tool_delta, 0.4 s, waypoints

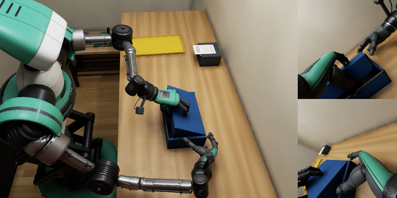R 196 828 472, -35 25 90, 92 27 29, 96, tips 15 -12 123, 24 106 124, 6 106 126, -10 40 66, -21 39 59. L 114 791 563, 36 93 -2, -93 36 6, 51, tips 15 -13 124, 24 -80 125, 6 -79 125, -10 -41 62, -21 -39 56. Base. Camera 1775, 0 78 63, 100 0 0

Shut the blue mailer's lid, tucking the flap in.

R500500500500500500499t500500500i500501500m500500500r500500500l499500500 L500500501500500500497t500498500i500501500m500501500r500500500l500500500 B500500500
